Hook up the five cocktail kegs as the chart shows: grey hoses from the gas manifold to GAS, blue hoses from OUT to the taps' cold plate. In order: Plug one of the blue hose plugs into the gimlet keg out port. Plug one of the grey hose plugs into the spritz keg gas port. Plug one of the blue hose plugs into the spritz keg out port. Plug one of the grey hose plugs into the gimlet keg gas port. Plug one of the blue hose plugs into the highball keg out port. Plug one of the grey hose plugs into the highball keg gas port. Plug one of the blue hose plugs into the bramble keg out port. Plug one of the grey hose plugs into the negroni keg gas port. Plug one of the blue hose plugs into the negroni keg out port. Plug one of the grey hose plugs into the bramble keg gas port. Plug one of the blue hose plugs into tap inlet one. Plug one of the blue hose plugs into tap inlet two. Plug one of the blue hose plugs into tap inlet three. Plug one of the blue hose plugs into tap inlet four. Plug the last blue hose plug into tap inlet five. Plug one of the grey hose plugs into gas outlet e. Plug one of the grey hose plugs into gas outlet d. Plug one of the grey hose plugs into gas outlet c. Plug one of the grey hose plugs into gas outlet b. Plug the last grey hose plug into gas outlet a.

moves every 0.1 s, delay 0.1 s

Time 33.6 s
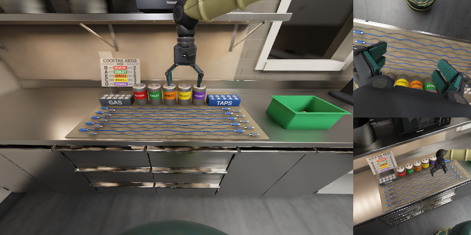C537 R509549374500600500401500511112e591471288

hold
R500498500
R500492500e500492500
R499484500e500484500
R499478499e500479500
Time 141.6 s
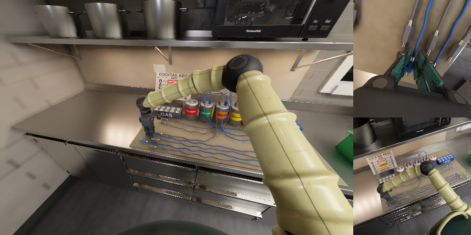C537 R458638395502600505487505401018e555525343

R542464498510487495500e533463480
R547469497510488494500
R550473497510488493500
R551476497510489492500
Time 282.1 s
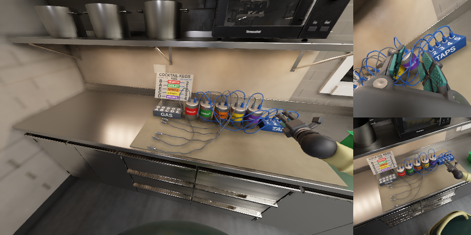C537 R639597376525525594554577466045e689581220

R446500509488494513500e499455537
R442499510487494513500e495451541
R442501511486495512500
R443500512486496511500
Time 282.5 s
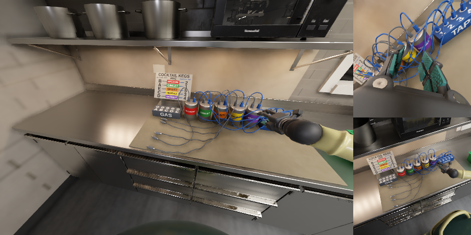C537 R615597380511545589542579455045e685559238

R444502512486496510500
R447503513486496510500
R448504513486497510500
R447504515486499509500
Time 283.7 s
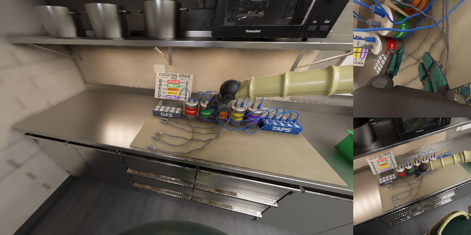C537 R547602400490587548518549415045e642514301

R451506522488506503500
R452507523489507503500
R452508525490507502500
R452508525490508502500
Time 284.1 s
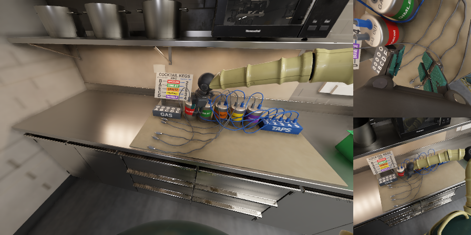C537 R526605410491594533507534406045e621515319

R453509526490509501500
R454509527491510500500
R454511527491511500500
R456513527491512500500
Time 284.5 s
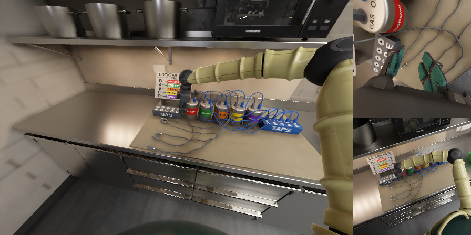C537 R506609421495598519493519402045e597520335

R457515528492512499500
R458517528492512499500
R462520526493512499500
R469523522494512499500
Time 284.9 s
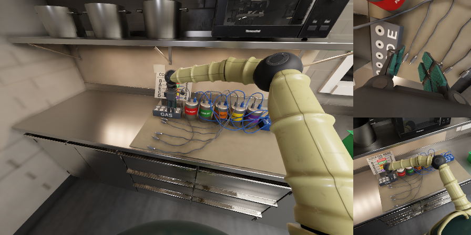C537 R488616433498600507475506403045e572532346

R478524517495510499500
R485522511497508499500
R492519506498506499500
R497513502
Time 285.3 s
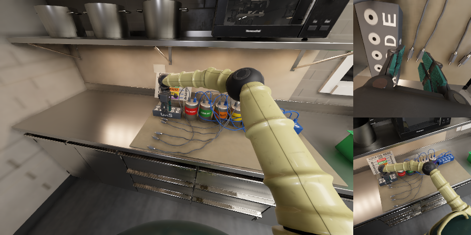C537 R480626438500600500463500407045e558542350

R500507501500501500500
hold
hold
hold
R501500500
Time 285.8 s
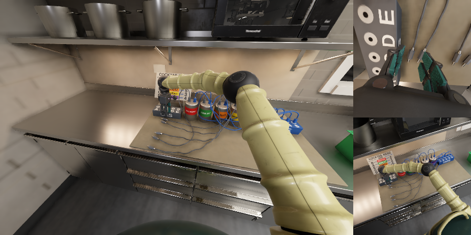C537 R480628438500600500462500407045e558543351

R502500500
R502500500
R501500500
hold
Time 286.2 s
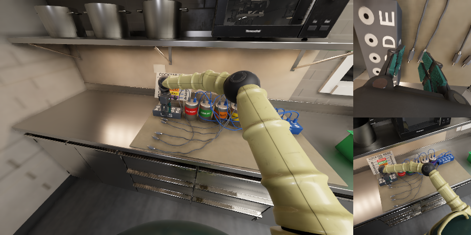C537 R481628438500600500462500407045e558543351

hold
R500500500500500500484
hold
hold
R499500500
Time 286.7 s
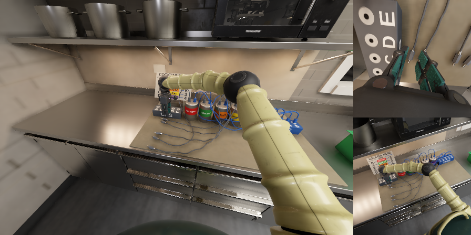C537 R481628438500600500462500407029e558543351

R499501499501500499500
R499505497503501498500
R499511495504502498500
R500517497
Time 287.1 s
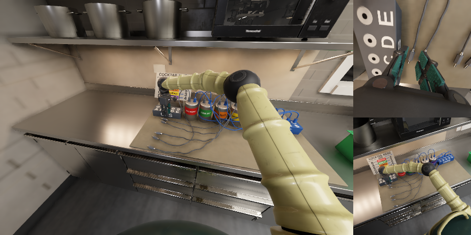C537 R480630437502600503461504408029e558542350

R500521499
R501522501
R500520501
R500517500
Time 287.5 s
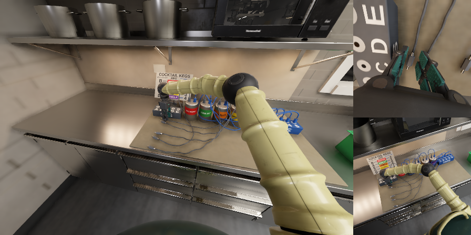C537 R480639437503600504461504408029e558546351

R500514500
R500509501
R500507500
R499504499
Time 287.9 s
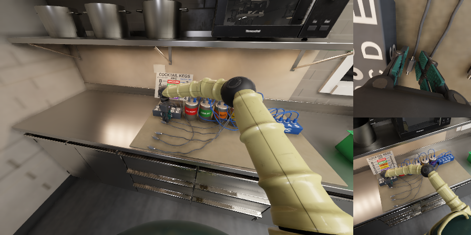C537 R481644438502600504461505408029e557549352

hold
R500500499500500500471
R500500500
R500500500
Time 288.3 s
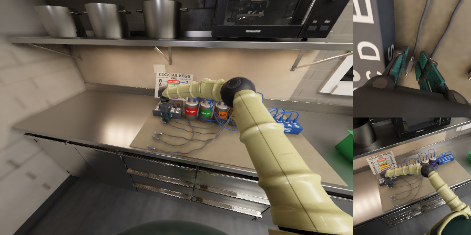C537 R481644438502600504461505408019e558549352

hold
hold
hold
R500488500501496499500
R501476500501492498500
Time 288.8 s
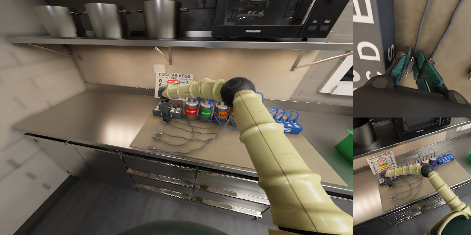C537 R481643437503600504463505407018e558548352

R502469499502488497500
R502470498502484496500
R503474498502482496500
R503478498503482496500
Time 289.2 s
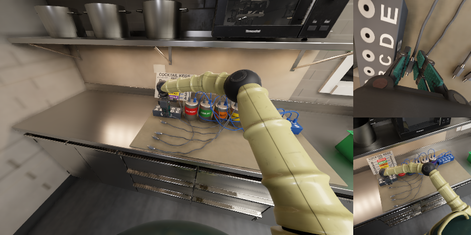C537 R482630437506599508484509402018e559540350

R504482498503483496500
R503485497503483495500
R503487497504482495500
R503489497505482495500
